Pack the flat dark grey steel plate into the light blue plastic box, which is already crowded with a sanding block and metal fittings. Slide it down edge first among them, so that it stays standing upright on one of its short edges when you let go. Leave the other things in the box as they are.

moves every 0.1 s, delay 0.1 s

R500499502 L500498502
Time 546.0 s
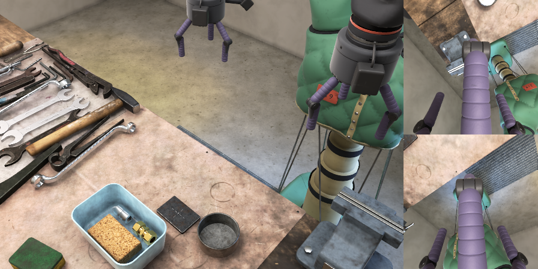C543 R503618451500600500426500568102e544516516 L556598366500600500426500568102e629519410

R498503496
R496509487499500499496
R492519472498500498500
R488529458497501497497
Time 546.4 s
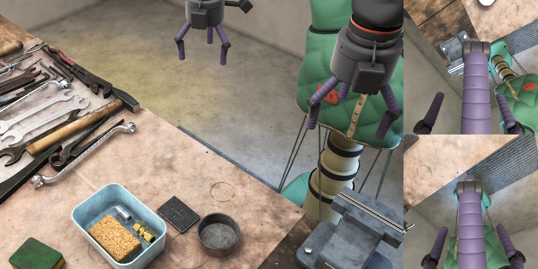C543 R502621447501600500426501568098e542518512 L556597367500600500426500568102e629519410

R485536448496501496500
R483540443495501496500
R483541442495501496497
R483541441495501496495
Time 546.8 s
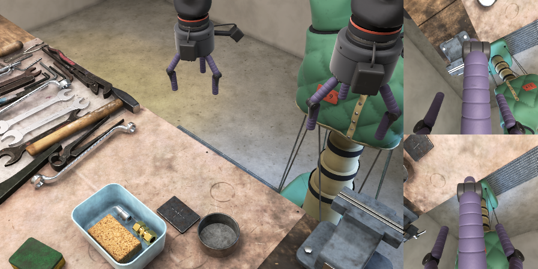C543 R496634427506600495427508568090e532528497 L556598366500600500426500568102e629519410

R483541441495501496500
R482541441495501496497
R483542442495501496500
R483543444495501496500
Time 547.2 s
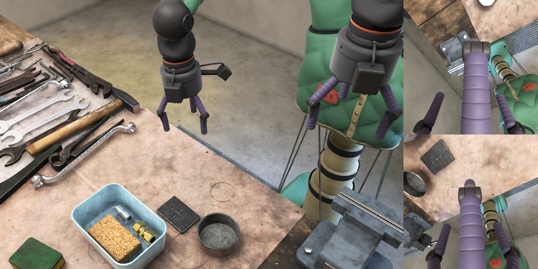C543 R491646411510599492428513569086e525543481 L556598366500600500426500568102e630519411

R485547447495500497500
R486551452495500498500
R488556459496500498500
R489559466496501499500
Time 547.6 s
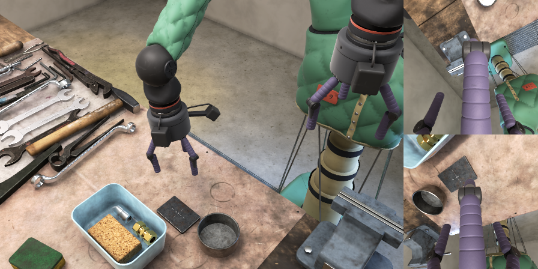C543 R486662395514598488429519568086e521563468 L556598366500600500426500568102e630518411

R492554474497501499500
R495544483
R497528490
R498514496
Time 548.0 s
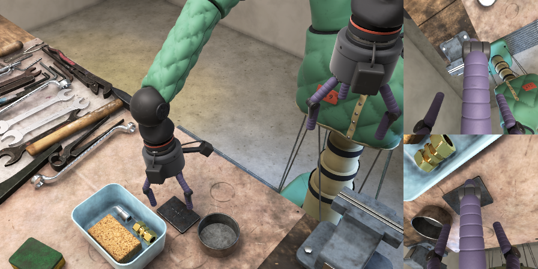C543 R485677387515598486430521568087e521580461 L556598366500600500426500568102e630518411

hold
hold
hold
hold
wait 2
